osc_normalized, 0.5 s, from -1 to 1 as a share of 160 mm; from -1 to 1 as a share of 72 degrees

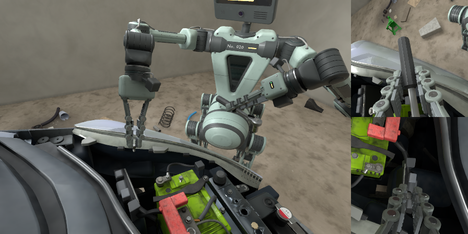R 771 -200 937, 46 10 -88, 64 -73 24, 9. L 548 27 963, -18 -72 -68, -71 57 -42, 19. Camera 1081 26 1265, -77 -28 -57, -35 94 1

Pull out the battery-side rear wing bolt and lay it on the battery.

[-0.027, 0.711, -0.108, 0.016, 0.024, -0.003, 1.00, 0.000, 0.000, 0.000, 0.000, 0.000, 0.000, 1.00]
